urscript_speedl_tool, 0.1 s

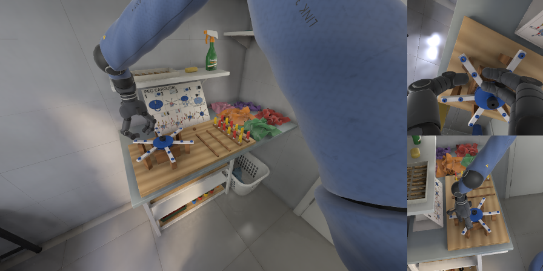R -302 382 548, 2 100 0, 62 -2 79, 24, tips 0 -24 158, 15 23 160, -15 23 160. Base. Head -10 35. Camera 516, 0 58 82, 100 0 0

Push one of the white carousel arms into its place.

speedl(in_tool([0.042, -0.031, 0.039, 0.01, -0.01, -1.15]), a=5)
rq_move(215)
set_thumb([0.000, 0.000, 0.000])
set_index([0.000, 0.000, 0.000])
set_middle([0.000, 0.000, 0.000])
set_base([0.000, 0.000, 0.00])
set_head([0.00, 0.00])
